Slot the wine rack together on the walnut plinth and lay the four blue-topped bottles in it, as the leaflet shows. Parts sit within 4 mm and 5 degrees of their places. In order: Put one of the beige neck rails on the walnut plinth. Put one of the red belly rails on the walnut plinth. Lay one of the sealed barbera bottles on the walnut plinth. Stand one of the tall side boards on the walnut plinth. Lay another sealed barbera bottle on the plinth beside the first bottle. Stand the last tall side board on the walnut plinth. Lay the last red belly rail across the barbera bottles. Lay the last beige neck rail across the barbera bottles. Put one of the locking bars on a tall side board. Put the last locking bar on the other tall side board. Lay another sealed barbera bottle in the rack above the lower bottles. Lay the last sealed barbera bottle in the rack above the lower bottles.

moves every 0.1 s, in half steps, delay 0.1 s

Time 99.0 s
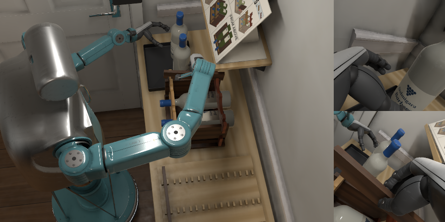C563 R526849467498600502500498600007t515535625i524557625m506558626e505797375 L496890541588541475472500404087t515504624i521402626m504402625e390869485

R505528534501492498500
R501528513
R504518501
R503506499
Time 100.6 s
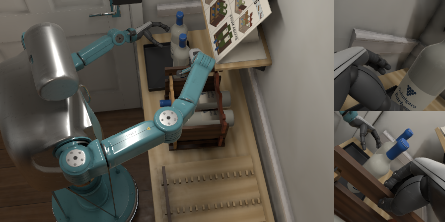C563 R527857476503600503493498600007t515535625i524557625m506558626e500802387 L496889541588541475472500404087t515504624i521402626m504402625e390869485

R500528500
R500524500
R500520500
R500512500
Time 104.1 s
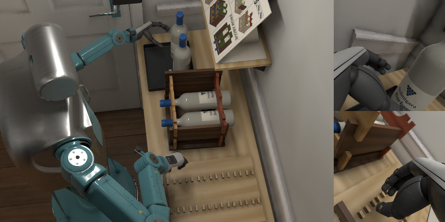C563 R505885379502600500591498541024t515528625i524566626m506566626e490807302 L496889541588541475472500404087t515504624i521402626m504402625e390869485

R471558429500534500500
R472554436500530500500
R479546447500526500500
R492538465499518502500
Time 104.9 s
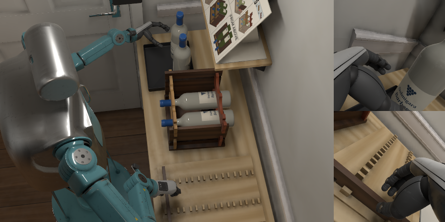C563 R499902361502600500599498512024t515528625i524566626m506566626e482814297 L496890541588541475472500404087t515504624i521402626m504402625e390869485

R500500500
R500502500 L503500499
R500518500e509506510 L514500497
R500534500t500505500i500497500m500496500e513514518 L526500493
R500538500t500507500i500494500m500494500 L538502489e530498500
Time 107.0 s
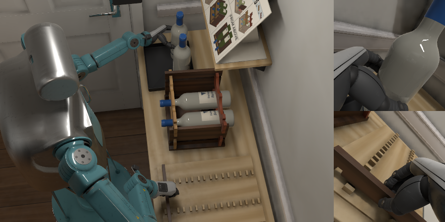C563 R499904361502600500599498512007t515536624i524558625m506558625e483816299 L512890536587541474472500404068t514493625i520410626m503410625e404868483

L499452502e492498510
L499456502t509464494i501523498e494498511
L497466501e495498509
L497476501e496498505
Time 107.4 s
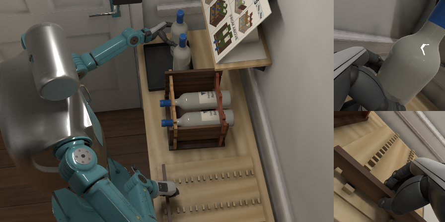C563 R499904361502600500599498512007t515536624i524558625m506558625e483816299 L512884536587541474472500404068t510493624i520411625m503410625e403868485

Le499498504
hold
Lt509464494
hold
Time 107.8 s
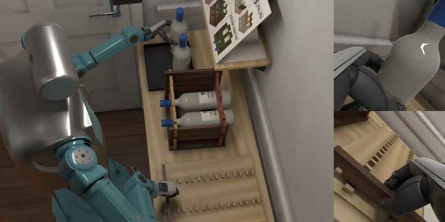C563 R499904361502600500599498512007t515536624i524558625m506558625e483815299 L512881536588541474472500404068t511493624i521411625m503410625e402867485

hold
L498492499
L499490497t509464494i499523498
hold
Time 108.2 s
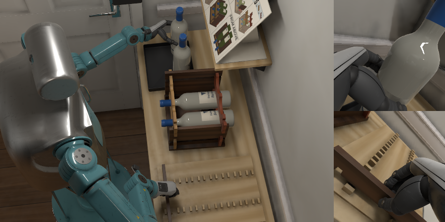C563 R499905361502600500599498512007t515536624i524558625m506558625e483815299 L512881536588541474472500404068t512494624i521411625m503410625e402867485

hold
hold
R501492503500494500500
R504486508500488500500
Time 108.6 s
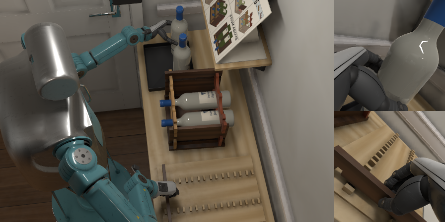C563 R499905361502600500599498512007t515536624i524558625m506558625e483815299 L512881536588541474472500404068t513494625i519411625m503411625e402867485

R506480513500478500500
R509474516501470498500
R509468521499466497500
R509464522498466499500
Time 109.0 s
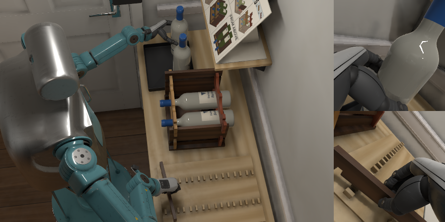C563 R500901364502600500596498527007t515536624i524558625m506558625e482812297 L512881536588541474472500404068t513494625i519411625m503411625e402867485

R511462523500466500500
R511458523500464500500
R510454525500464500500
R511450528500464500500
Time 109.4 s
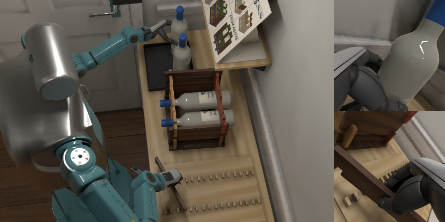C563 R503893369502600499586498551007t515536624i524558625m506558625e480807294 L512881536588541474472500404068t513494625i519411625m503411625e402867485

R510446529501466503500
R510442531501466503500
R512440532499464502500
R512438532499464502500
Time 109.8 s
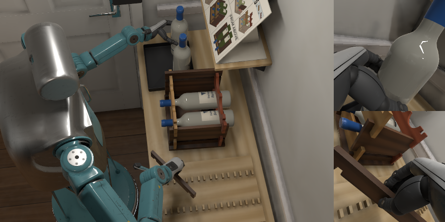C563 R505881376501600500570499571007t515536624i524558625m506558625e479802292 L512881536588541474472500404068t513494625i519411625m503411625e402867485

R513434535501464503500
R514434537501464503500
R518440543501464503500
R524444550501466503500
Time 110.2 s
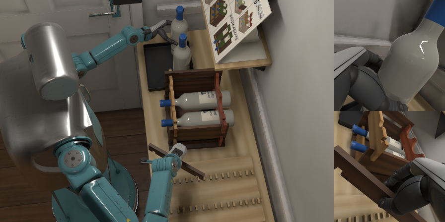C563 R508868383500600500549500587007t515536624i524558625m506558625e482797294 L512881536588541475472500404068t513494625i519411625m503411625e402867485

R531448559502466501500t502513496m500495498
R539456566502464501500
R547462575502466501500
R550468578503466499500
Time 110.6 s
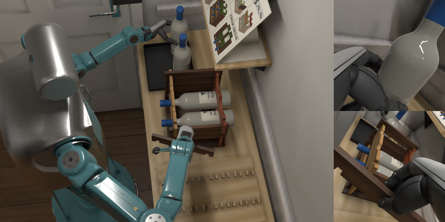C563 R515857396499600501525500597007t515536624i524558625m507558625e492791305 L512881536588541475472500404068t513494625i519411625m503411625e402867485

R551474581503468497500
R550478578503470497500e542498588
R540492564501476496500e532506576
R530506545501482498500e521518557
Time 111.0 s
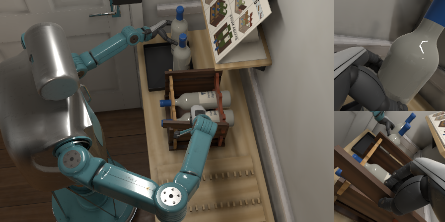C563 R527851413499600502501498600007t515536624i524558626m507558625e503790323 L512881536588541475472500404068t513494625i519411625m503411625e402867485

R517520523503490499500e513520535
R507524509 L498492499
R500518500501500498500
hold
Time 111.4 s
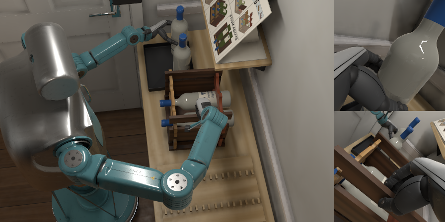C563 R531854420499600503492497600007t515536624i524558626m507558625e506793331 L512881536588541475472500404068t514494625i519411625m503411625e402867485

hold
hold
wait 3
R497498497
hold
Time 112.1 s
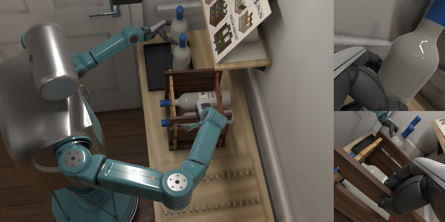C563 R531855420500600503493497600007t515536624i524558626m507558625e506793332 L512881536588541474472500404068t514494625i519411625m503411625e402867485

hold
Ri498492497
hold
R498500499
R500502500
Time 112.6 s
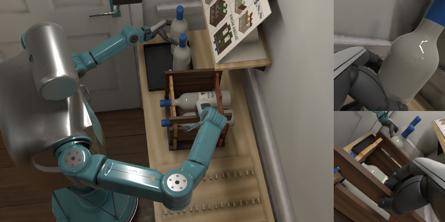C563 R531855420500600503493497600007t515536624i524558625m507558625e506793331 L512881536588541474472500404068t514494625i519411625m503411625e402867485

R500506500501500498500
R500506500
R498510499
R498518499
